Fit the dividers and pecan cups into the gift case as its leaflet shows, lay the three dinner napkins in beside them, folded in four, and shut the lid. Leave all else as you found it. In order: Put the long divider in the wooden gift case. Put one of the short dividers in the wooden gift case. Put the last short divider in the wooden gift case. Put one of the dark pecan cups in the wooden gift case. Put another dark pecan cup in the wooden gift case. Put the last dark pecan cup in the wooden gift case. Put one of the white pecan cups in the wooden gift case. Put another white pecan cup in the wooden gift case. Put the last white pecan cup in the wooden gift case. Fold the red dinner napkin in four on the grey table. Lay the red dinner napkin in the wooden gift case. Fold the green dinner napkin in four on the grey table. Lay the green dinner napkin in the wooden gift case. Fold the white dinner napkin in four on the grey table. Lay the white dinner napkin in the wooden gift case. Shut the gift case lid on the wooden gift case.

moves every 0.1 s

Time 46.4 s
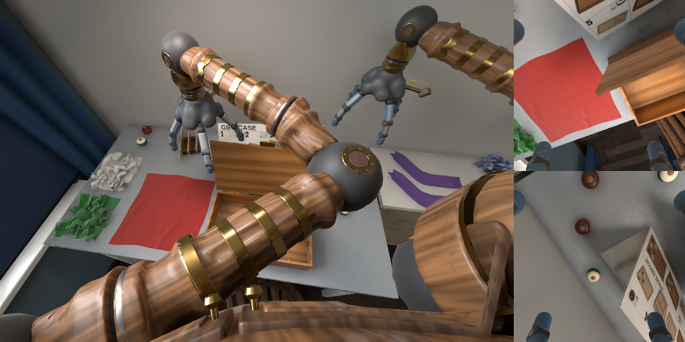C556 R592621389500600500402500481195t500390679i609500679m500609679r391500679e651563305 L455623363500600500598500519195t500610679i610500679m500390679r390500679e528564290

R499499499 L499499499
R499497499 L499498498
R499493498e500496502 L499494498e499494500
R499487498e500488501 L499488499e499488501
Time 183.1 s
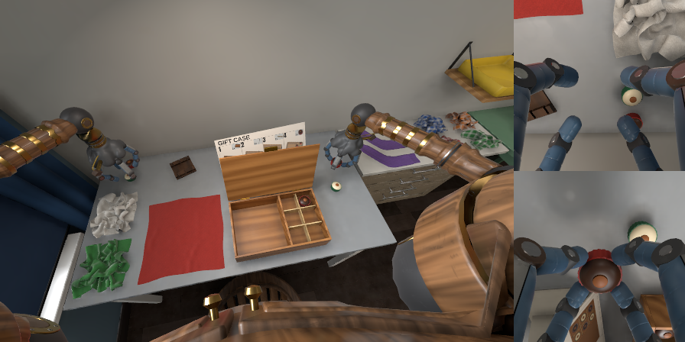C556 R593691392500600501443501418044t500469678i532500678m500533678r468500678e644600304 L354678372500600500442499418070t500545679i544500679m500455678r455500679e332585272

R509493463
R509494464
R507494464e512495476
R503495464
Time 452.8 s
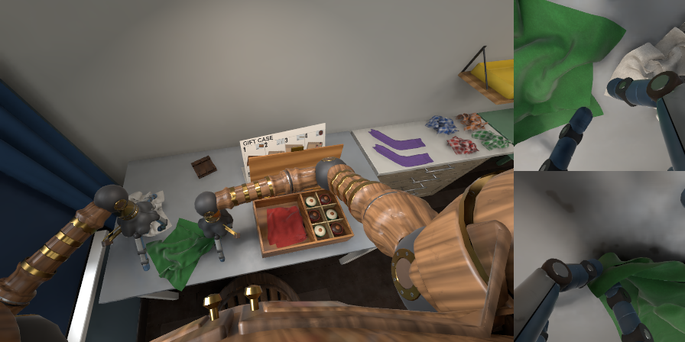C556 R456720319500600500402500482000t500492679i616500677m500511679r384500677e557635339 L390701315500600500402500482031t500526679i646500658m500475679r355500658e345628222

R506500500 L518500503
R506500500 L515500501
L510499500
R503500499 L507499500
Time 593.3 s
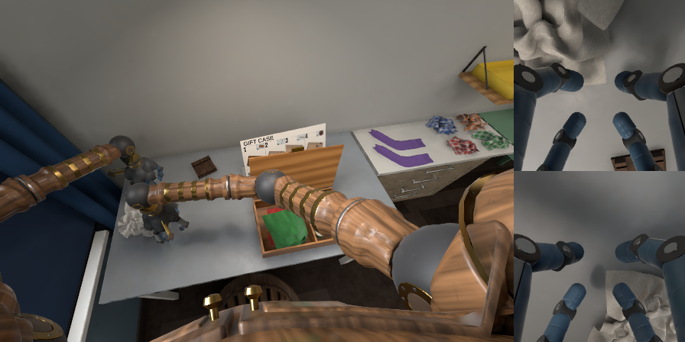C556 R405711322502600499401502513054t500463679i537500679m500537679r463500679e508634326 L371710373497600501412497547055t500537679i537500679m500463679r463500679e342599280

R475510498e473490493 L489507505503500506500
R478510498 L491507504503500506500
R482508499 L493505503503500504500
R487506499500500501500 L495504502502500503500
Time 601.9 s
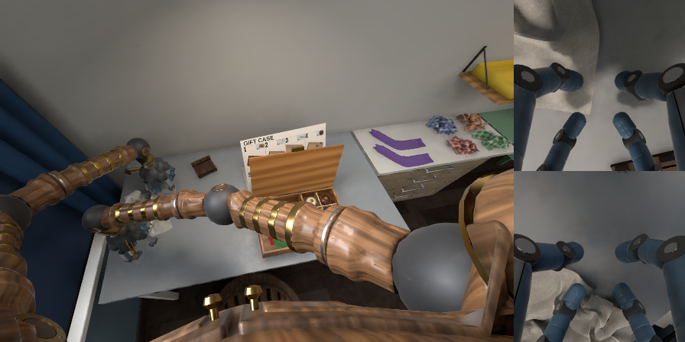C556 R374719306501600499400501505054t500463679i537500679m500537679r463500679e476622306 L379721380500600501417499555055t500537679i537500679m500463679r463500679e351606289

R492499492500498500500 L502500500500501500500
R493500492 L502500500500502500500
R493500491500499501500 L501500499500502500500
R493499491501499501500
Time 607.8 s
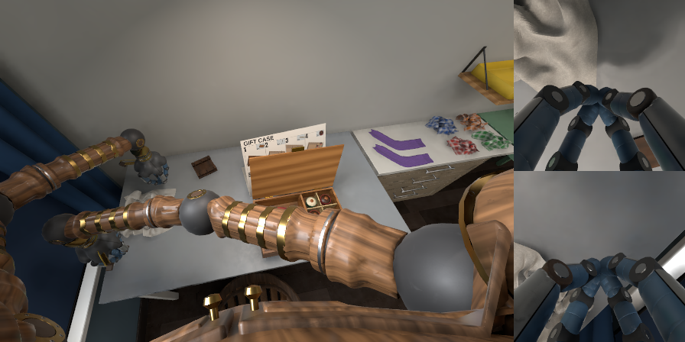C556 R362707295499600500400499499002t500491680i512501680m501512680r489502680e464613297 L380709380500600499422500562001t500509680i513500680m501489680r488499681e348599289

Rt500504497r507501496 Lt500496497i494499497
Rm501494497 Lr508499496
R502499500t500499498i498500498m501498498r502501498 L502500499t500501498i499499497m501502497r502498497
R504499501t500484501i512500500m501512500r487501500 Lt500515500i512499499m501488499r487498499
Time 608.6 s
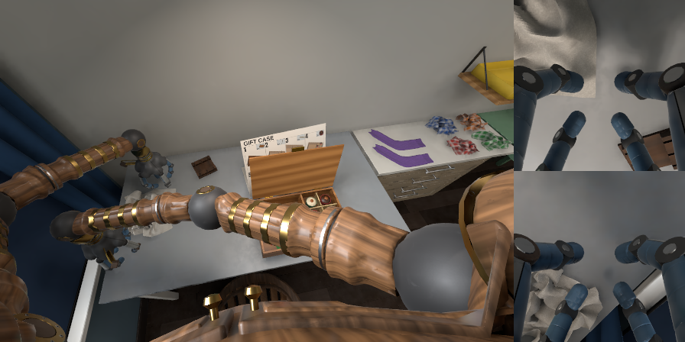C556 R366707298499600500400499501055t500462679i537501679m502537679r462502679e468616301 L380711380500600499423500563055t500538678i537499679m501463679r462498679e348600290

R517502510500504500500t500499500i502500500m499502500r498499500 L502503500
R518502511500504500500 L502503500500501500500
R518502511500503499500 L502503500500502500500r501501500
R518502512500503499500r501499500 L502503500i499500500
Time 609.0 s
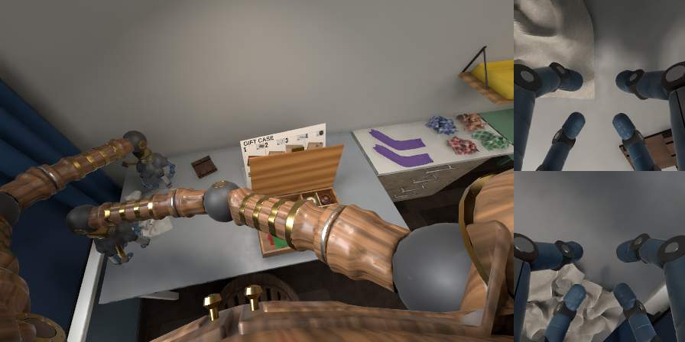C556 R373708303500600500400500507056t500462679i538501679m501538679r461501679e476621307 L380713381500600500424500565057t500538678i538500679m501462679r462499679e349601290

R518503511500504500500i499499500e513505513 L501503500501501500500t500499500
R518503511500504500500t500501500m499499500 L501504500m499501500r501501499
R518502512500504500500 L501504499500501500500
R518503512500504499500 L502504499r500501500
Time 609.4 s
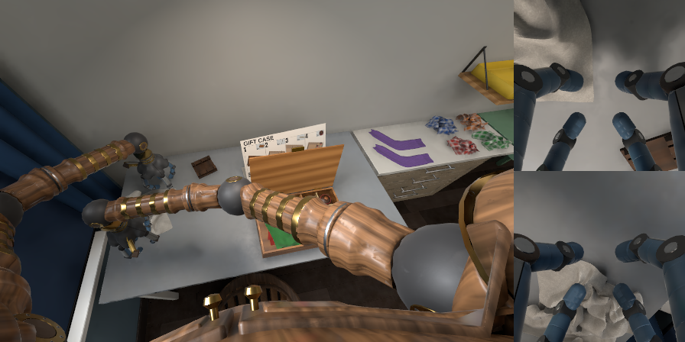C556 R380710309499600501401499513055t500463679i537500679m500537679r462501679e484625313 L380715381501600500425500566055t500538678i537500679m500463679r463500678e349602290

R518504512500504499500 L502504499
R516505512500504500500 L502504499
R515507511500503500500 L501503499
R514509511 L501503499
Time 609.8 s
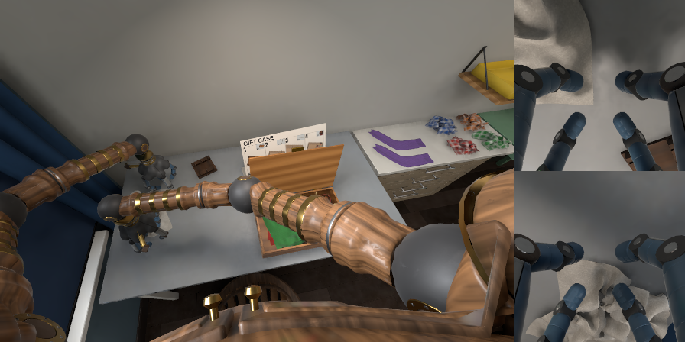C556 R387713314500600500402500518055t500463679i537500679m500537679r462501679e490629317 L381717381501600500425500566055t500538678i537500679m500463679r462500679e350603290

R512509511 L501503499
R511509510 L501503499
R509508508 L501503500
R507507506 L501502499
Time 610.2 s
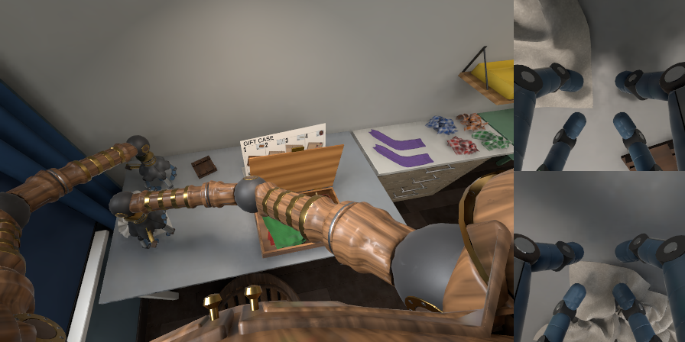C556 R391718319500600500402500518055t500463679i537500679m500537679r462501679e494631318 L380719381501600500425500566055t500538678i537500679m500463679r462500679e351605290

R505504504
R504502502 L501500499
hold
R501500500
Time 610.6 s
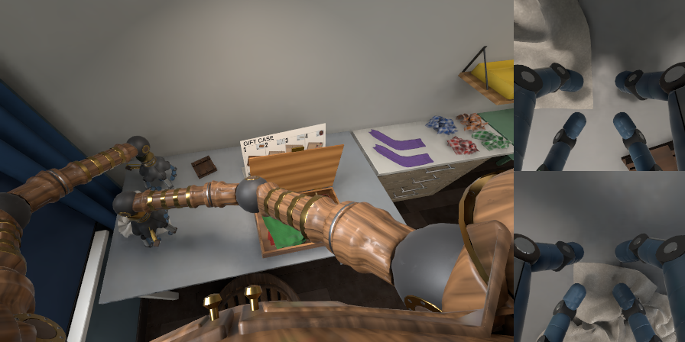C556 R392719320500600500402500518055t500463679i537500679m500537679r462501679e495632318 L380719381501600500425500566055t500538678i537500679m500463679r462500679e351605290

hold
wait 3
R502500499 L502500499
R502501499 L502501499
R501503499 L501503499
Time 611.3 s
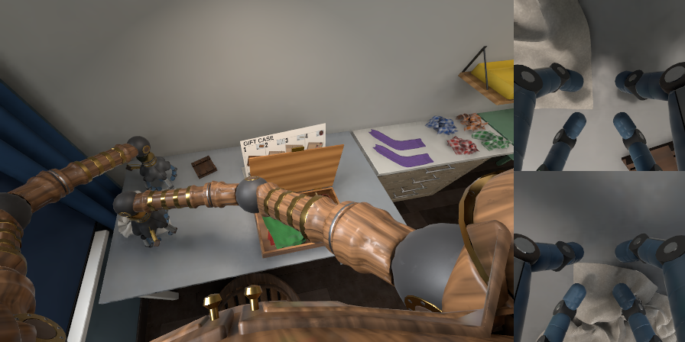C556 R392719320500600500402500518055t500463679i537500679m500537679r462501679e495632318 L381720381501600500425500566055t500538678i537500679m500463679r462500679e351605290

R501505499 L501505499501500501500
R502507499499501500500 L501507499
R502508500 L501508499e504502503
R501509500500500499500 L501508499
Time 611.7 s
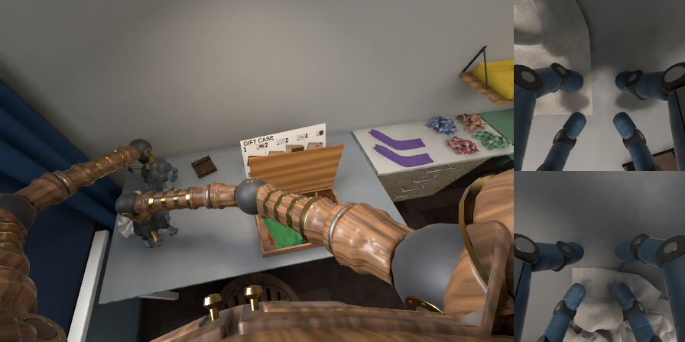C556 R392723320500600499402500519055t500463679i537500679m500537679r462501679e494632317 L381723381500600501425499566055t500538678i537500679m500463679r462500679e352606291

R501508499 L501507500501500500500
R501507499 L501507499
R502506499 L500505499
R502504499499500500500 L501503499
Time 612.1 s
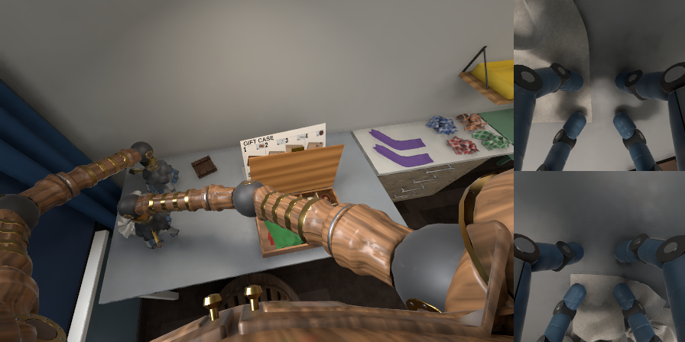C556 R392726320501600500402501519054t500463679i537500679m500537679r462501679e493632315 L381727381500600501425499566055t500538678i537500679m500463679r462500679e353608291

R502503499 L501502499
Rm500501500r500499500
L501502499
hold
Li501501501m501499501
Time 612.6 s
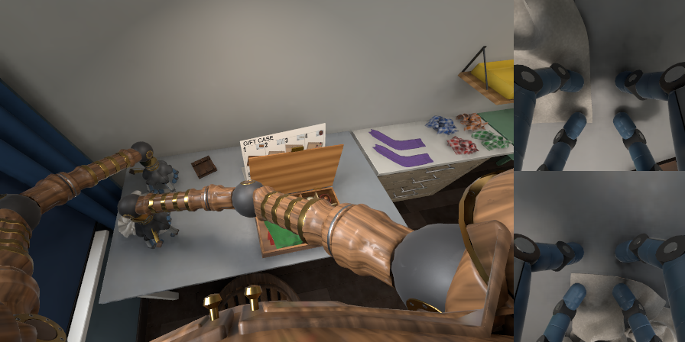C556 R391727320501600499402501519054t500463679i537500679m500537678r463500678e492632315 L380727381500600501425499566054t500538678i537500678m500463678r462500679e353608291

Rt500502500i497500500m500499501r502500500 Lt500498501i499500501m501501501r503500500
R501502499t500505500i495500500m500497501r504500500 L501502498t500496501i496500501m500504501r505500500
R500502500i495500500m500496501 L500502497t500495500m500504500r506500500
R500502500t500505500i495500500m500496501r504500501 L500502497t500494500i495500500m500505500r506500500
R500501500t500505500i495500500m500496501r504500501 L500502497t500494500i495500500m501504500r506500500
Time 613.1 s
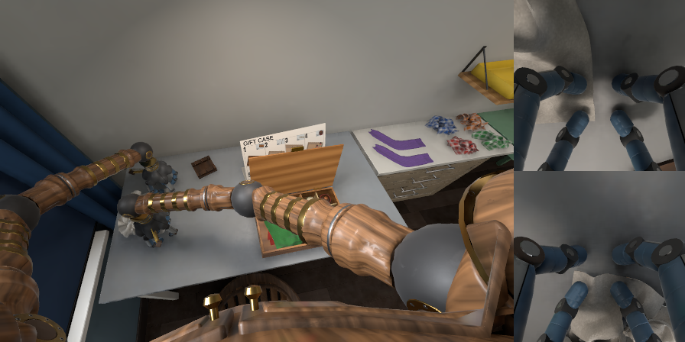C556 R390727321501600499402501519044t500468679i532500679m500532678r468500678e491632315 L380727381500600501425499566044t500532679i532500678m499468678r468500679e353608291

Rt500505500i495500500m500496501r504500501 L501502497t500495500m501504501r506500500
R500502500500500500500t500505500i494500500m500495500r505501500 L501502496t500494500i496500501m501504501r506500500
R500502500t500505500i494500500m500495500r505501500 L501502496t500494500i496500501m501504501r506500500
R500502500t500505500i494500499m500496500r504501500 L500502496t500494500i496500501m501504501r506500500
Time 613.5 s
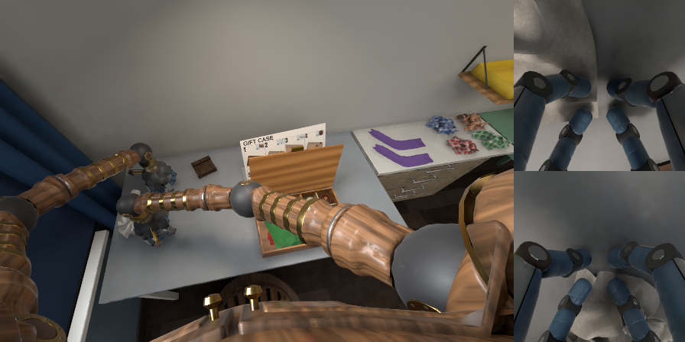C556 R390727321501600499402501519031t500475679i526500679m500526678r474500678e491631315 L380727380500600502425499566030t500524679i526501679m499474679r475500679e352608290

R500502500t500505500i494500499m500496500r504500500 L500502496t500494499i496499500m501504500r506500499
R500501500t500505500i495500500m499496501r504500501 L500502496t500494499i495499500m501504500r506500499
R500501500t500505500i496500500m499497501r503500501 Lt500495500m501504501r506500500
R500501500t500505500i495500500m499496501r504501501 L501501496t500496500i497500501m500503501r505500500
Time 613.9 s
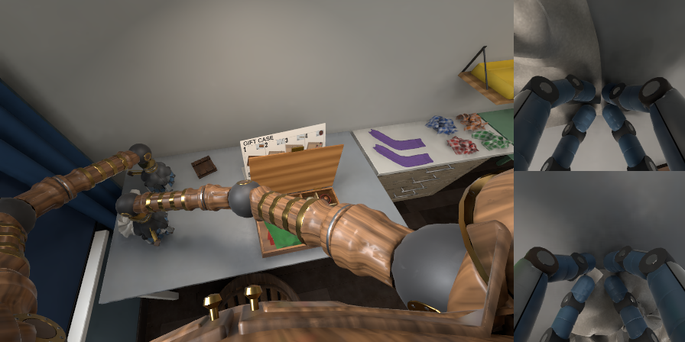C556 R389727322501600499402501519019t500481679i519500679m501520678r480499678e490631314 L379727379500600502425499566016t500517679i519500678m500481678r482500679e352608289

R500502501t500505500i495500500m499496500r504501500 L500501496t500496500i497500501m500504501r505500500
R500502501t500505500i495500500m499496500r504501500 L500502496t500495500i496500501m501504501r505500500
R500501500t500505500i495500500m499496501r504501501 L500502496t500496500i496499500m501504500r505500500
R500501500t500505500i495500500m500496501r504501501 L500502496t500495500i496499500m501504500r506500500
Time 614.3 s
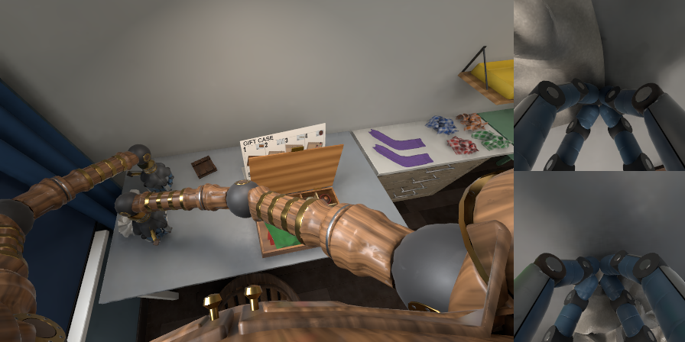C556 R388727322501600499402501519008t500487679i514500679m501515678r485499679e488630314 L379727378500600502425499566006t500512679i514501679m499487679r487500679e351608288

R500502501t500505500i495500500m499496501r504501501 L500502496t500495499i495499500m501505500r506500499
R500502500t500506499i494500499m499495500r505501500 L500502496t500494500r508500501
R500503500t500508499i492500500m499494500r506501500 L500503495t500493499i494499499m501507499
R499503500t500509499i491500500m499492500r508501500 L500504495t500493496i492499496m501508496r509500495
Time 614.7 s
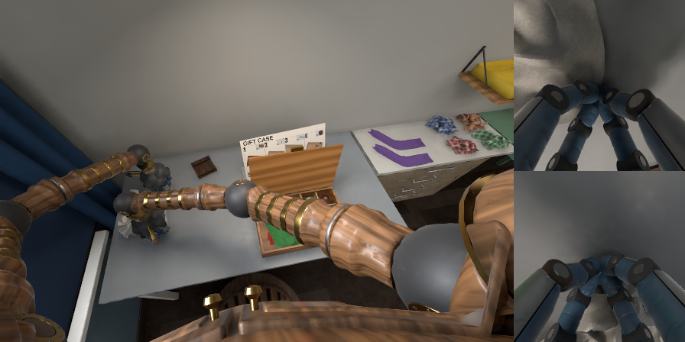C556 R387726323501600499402501519002t500490681i512499681m501512681r488498681e487629314 L378726378500600502425499566004t500511682i514501681m499487681r490501683e350608287

R500504500i489501498m499491500r502502498 Lt500486492i482499491m501518491r519499490
Rt500511496i489501496m499489497r509501495 Lt500481489i475499485m501525485r528500484
Rt500517492i481501491m500484490r518501490 Lt500481489i474499484m502526484r529500484
Rt500523488i473502484m500477483r525500485 Lr529501483
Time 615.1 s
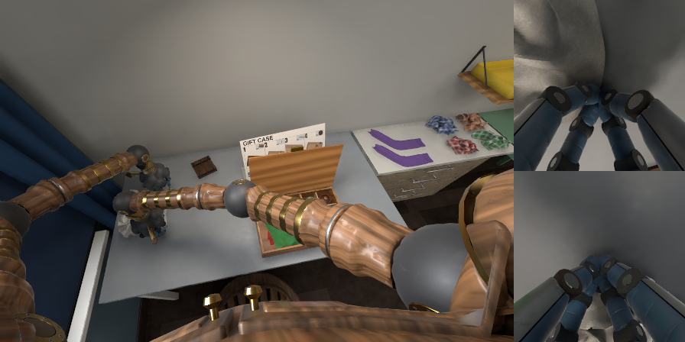C556 R386726323501600499402501519000t500489684i510498684m500508683r489499681e486629314 L378726377500600503425499566001t500509681i512501680m499489681r491499683e349608287

Rt500525486i470502482m500474481r526501483
Ri470501482m500474482
Rt500524487m500474483
R501505500 L500504497
R501503500 L500503497
R501500500 L501500497
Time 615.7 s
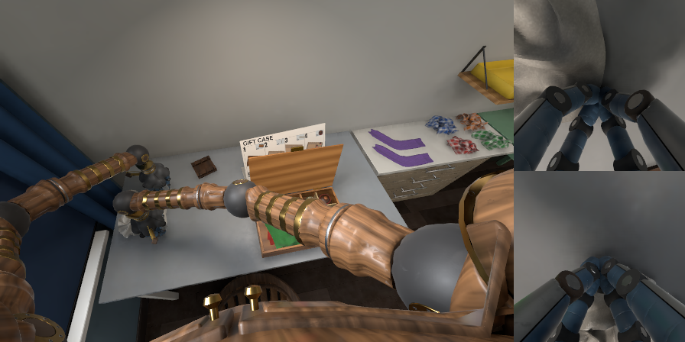C556 R387726323501600498402501519000t500491683i510499683m501509682r491500680e486629314 L378726377501600502425499566001t500509681i512501680m499489681r491500683e349608287

R501496500e499496503 L501496497
R501491499e500495505 L501491498
R502486499e501496504 L501486499
R503485498501500500500e501496503 L501484499
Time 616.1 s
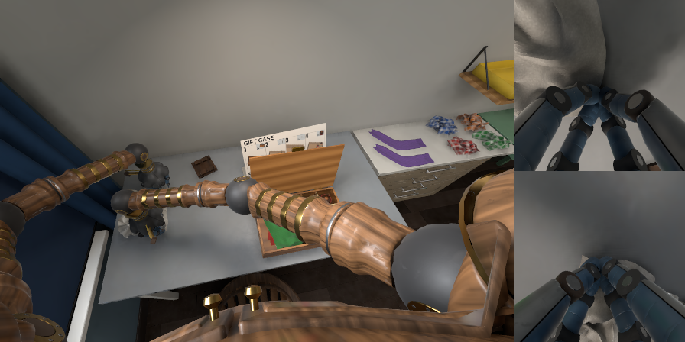C556 R387722322501600499402501519000t500491683i510500684m501510682r491501680e489628315 L379723376500600502425499566001t500509681i512501680m499489681r491499683e349606286

R502486499e500494503 L502485498499500500500
R501486499 L502487498
R501486499500500500500t500506497i494500497m499496497r504499499 L501487500
R501488499t500503496i496500495 L501487500
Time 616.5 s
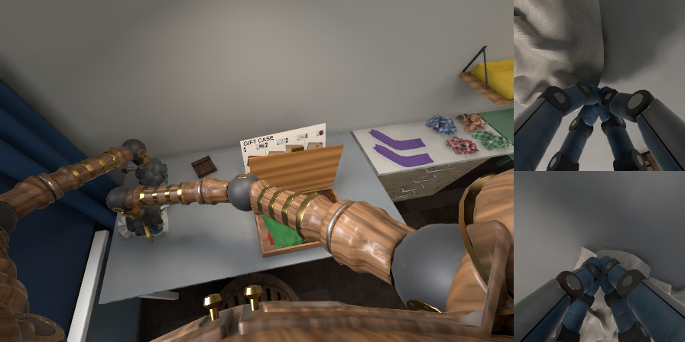C556 R387716322501600500402501519001t500491683i511500684m501511682r490501681e490627318 L378717376500600501425499566001t500509681i511501680m499489681r491499683e347603286

R502489499 L501488499499500500500
R502491499 L501491499
R501494499500500501500m500494497r505500497 L502494500
R501497499t500507496i492500496m500493496r507500496
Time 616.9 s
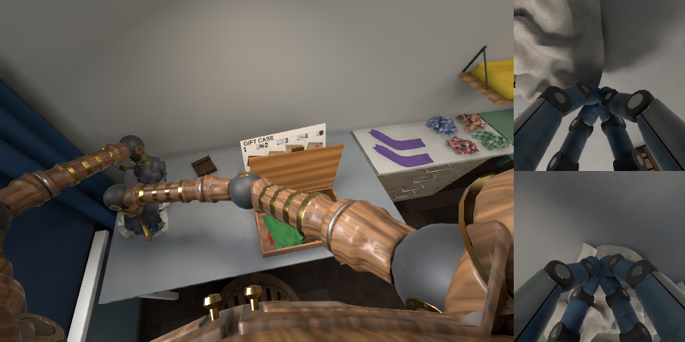C556 R387713322500600500402500519003t500489682i512500682m501512682r489500681e491627319 L379713376500600500425500566001t500509681i511501680m499489681r491499683e346601286

Rt500506496m500492496 L501498499
Rt500506496r506501496
Rt500507496i491500495m500491495r507501496
Ri490500495r508501496
Rm500490495r508501496
Rm500491495
Rt500504497i493501496m500494496r505501497
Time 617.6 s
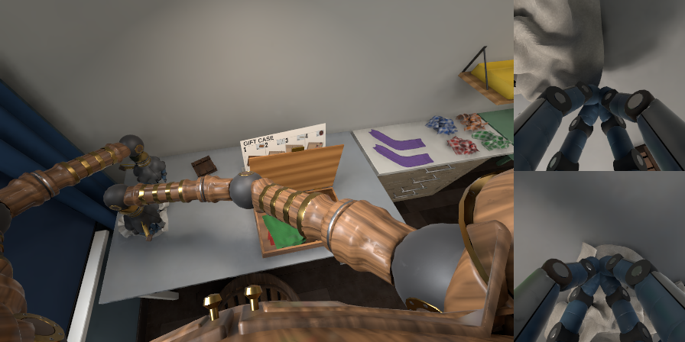C556 R387713322500600500402500519002t500489681i511500681m501511681r490500681e491627319 L378713376500600500425500566001t500509681i511501680m499489681r491499683e346601285

Rt500487501i509501499m500510499r489501500
R502500498t500471500i529501499m501529499r470502500
R503501497t500468499i534501499m501534499r468502500
R504503497i528500499m500528499r472500499
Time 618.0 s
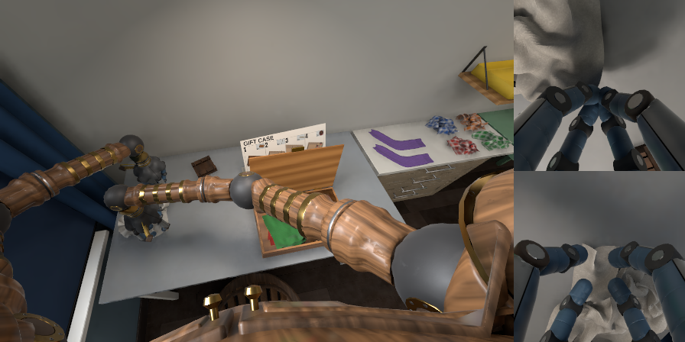C556 R388713322500600500402500519051t500463681i533500680m501533679r467502680e491627319 L378713376500600500425500566001t500509681i511501680m499489681r491499683e346601285

R504503496t500489498
R504503496m499506500
R504504496i502500500
R504504496r500499500
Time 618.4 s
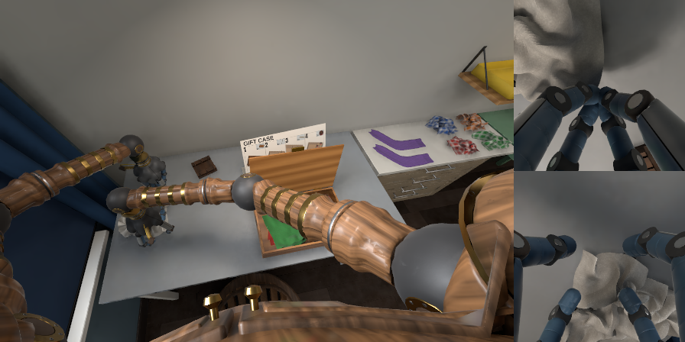C556 R389715320500600500402500519076t500452679i548500679m501548679r452501679e492629318 L378713376500600500425500566001t500509681i511501680m499489681r491499683e346601285

R504502497
R504501498t500501500
R503501498m500499500
hold
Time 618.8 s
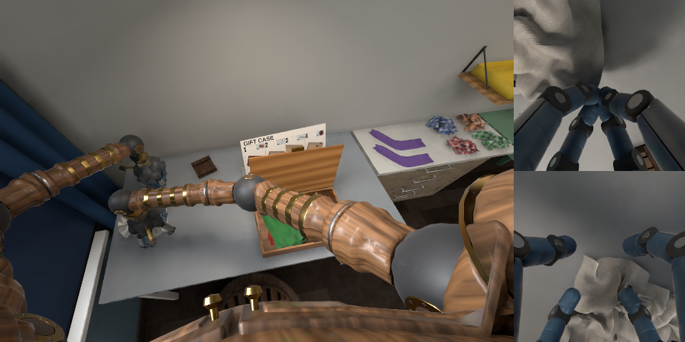C556 R390716320500600500402500519075t500453679i548500679m500548679r452500679e493630318 L378713376500600500425500566001t500509681i511501680m499489681r491499683e346601285

hold
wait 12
R501500499t500501500i498500500m500499500r502500500
R501502498t500505499i492500498m500493498r507500498
R502504497t500502500i497500500m500498500r502500500
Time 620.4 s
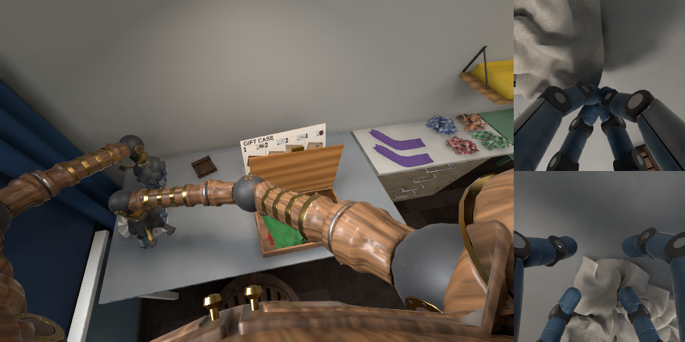C556 R390717319500600500402500519071t500455679i545500679m500545678r455500679e493630318 L378713376500600500425500566001t500509681i511501680m499489681r491499683e346601285

R502505497t500504499i494500498m500494498r506500498
R501506496500500499500t500499501i502500501m500502501r499500501
R501508496
R501508496499500500500
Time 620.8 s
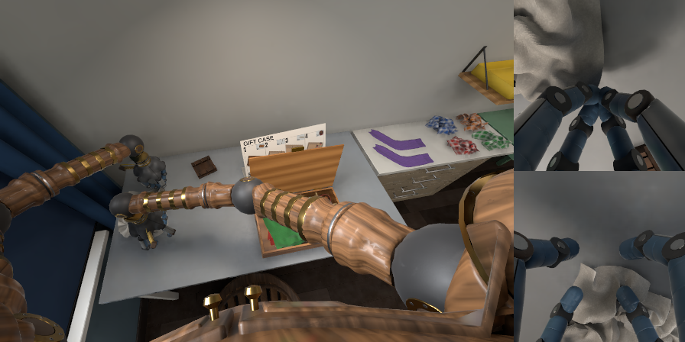C556 R390720318501600500402501519068t500456679i543500679m500544678r457500679e492631316 L378713376500600500425500566001t500509681i511501680m499489681r491499683e346601286

R501508496
R501508498
R502509499
R502508499
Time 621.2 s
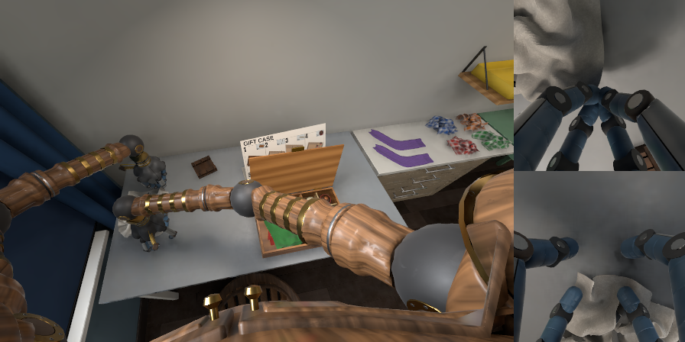C556 R390725317501600499402501519070t500455679i544500679m500545679r456500679e491632315 L378713376500600500425500566001t500509681i511501680m499489681r491499683e346601286

R501506499
R501504499
R501502499
Rm499501501r499500500
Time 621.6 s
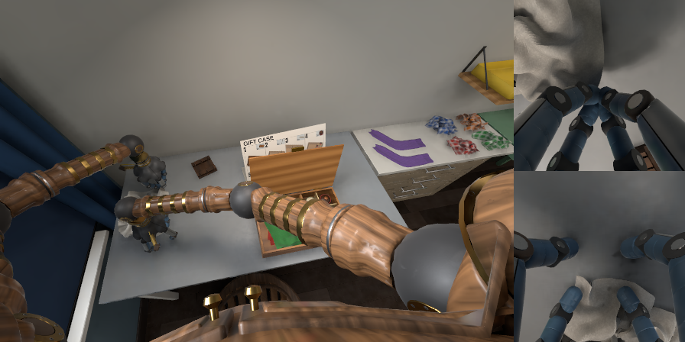C556 R389727318501600499402501519069t500455679i544500679m501544678r456500679e491632314 L378713376500600500425500566001t500509681i511501680m499489681r491499683e346601286

hold
hold
Rt500506500i495500500m499496501r504500501
R501501500
R501501501t500506499i494500499m500496500r505500500
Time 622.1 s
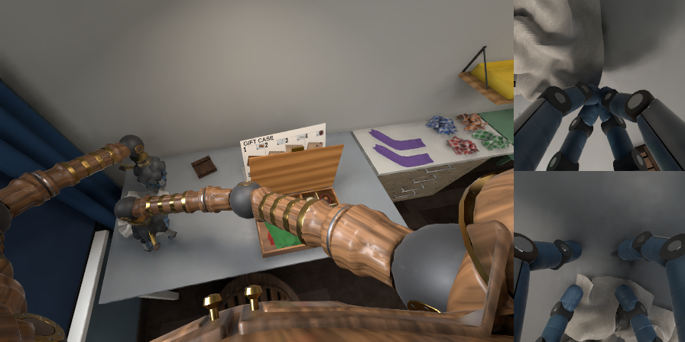C556 R389726318500600499402501519060t500461679i540500679m500540679r459499679e491632314 L378713376500600500425500566001t500509681i511501680m499489681r491499683e346601286

R501502500t500506500i494500500m500495500r506501500
R501502500t500505500m500495500r505501500
R501501501t500505500i495500500r505501500
R501501501t500506500i495500500m499496501r505501500
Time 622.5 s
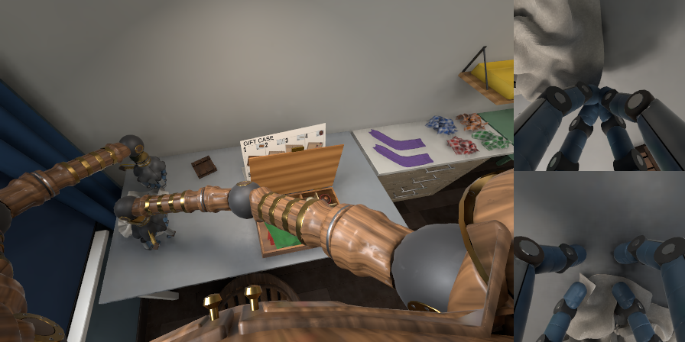C556 R388727319501600499402501519047t500467679i534500679m501534678r466499678e490631314 L378713376500600500425500566001t500509681i511501680m499489681r491499683e346601286

R501501501t500505500i495500500m499496501r504501501
R501501501t500505500i495500500m499496501r504501501
R502501501t500505500i494500500m499496500r505500500
R502501501t500505500i494500500m499496500r505501500
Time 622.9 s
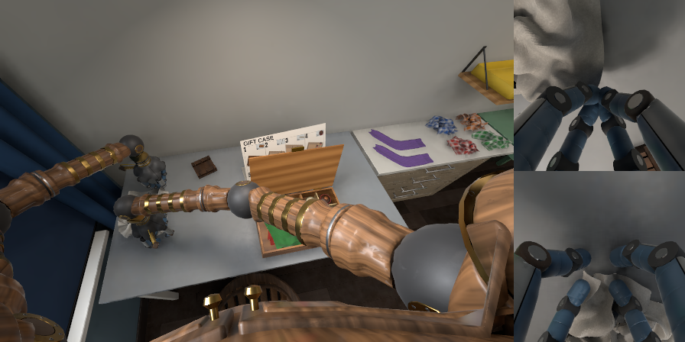C556 R388727319501600499402501519035t500474679i528500679m501528678r472500679e489631314 L378713376500600500425500566001t500509681i511501680m499489681r491499683e346601286

R501501501t500505500i494500500m499496500r505500500
R500501501t500506500i494500500m499496501r505500501
R501501501t500506500i494500500m499496501r505501501
R501501501t500506500i494500500m499496501r505501500
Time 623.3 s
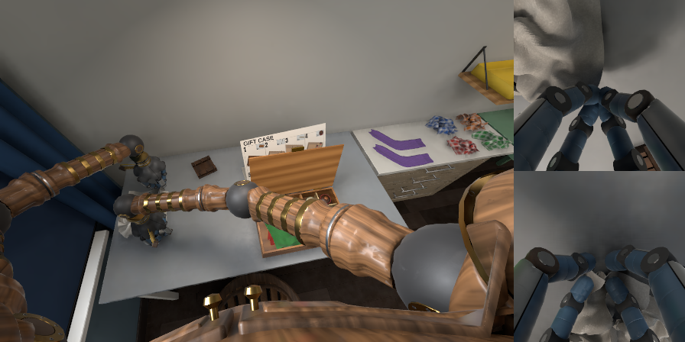C556 R388726320501600499402501519022t500481679i521500679m501523679r478499679e488630313 L378713376500600500425500566001t500509681i511501680m499489681r491499683e346601286

Rt500506499i494500499m500495500r506501499
R501502500t500506500i494500500m499495500r505501500
R501501501t500505500i494500500m500495500r505500500
R501501501t500505500i494500500m499496501r502500500
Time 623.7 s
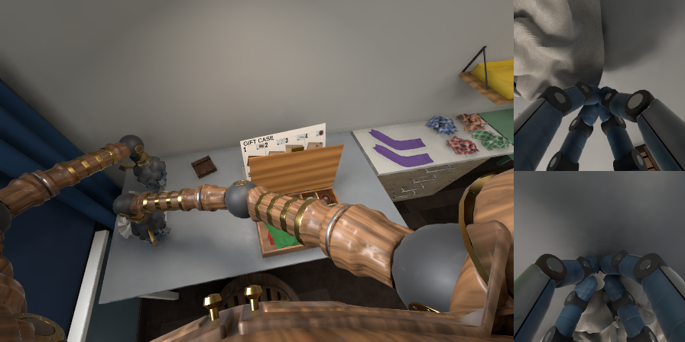C556 R387726321501600499402501519011t500487680i514500680m501517679r483501680e488630313 L378713376500600500425500566001t500509681i511501680m499489681r491499683e346601286

R500502501t500507499i494500499m499495500r500499499
Rt500507499i493500499m499494500
R501502501t500507499i493500499m499494500
R501502502t500508500i491499501m500494500
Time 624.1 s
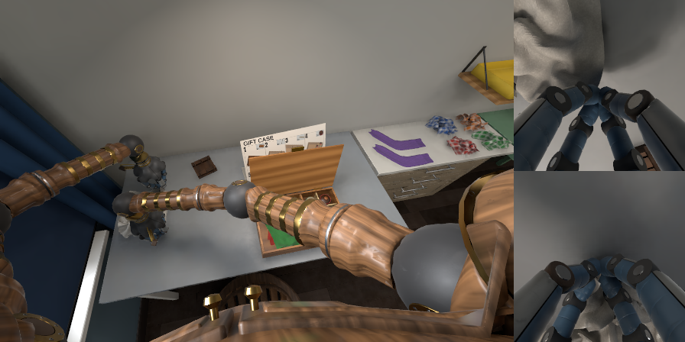C556 R386726322501600499402501519002t500491681i511500681m500513680r481499679e487629313 L378713376500600500425500566001t500509681i511501680m499489681r491499683e346601286

R501503502i491500500m500498499
Rt500510496i490500495m500493496r505501498
R501505501t500517492i481500490m500484492r513501494
Rt500522488i473500484m501477487r520500489
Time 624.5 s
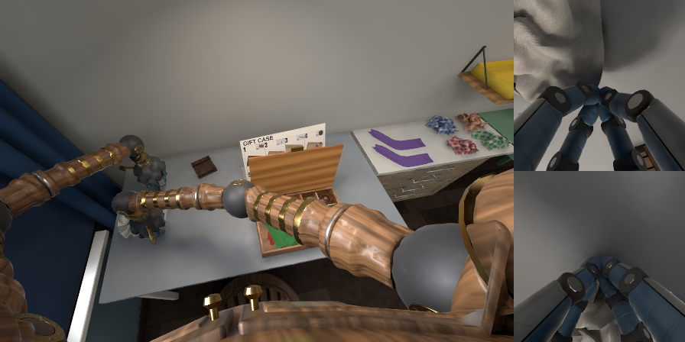C556 R386726322501600498402501519000t500491683i510500683m500511680r484499678e486628313 L378713377500600500425500566001t500509681i511501680m499489681r491499683e346601286

Rt500523487i471500482m501475485r521501488
Rt500524487i470500483
R502505500
hold
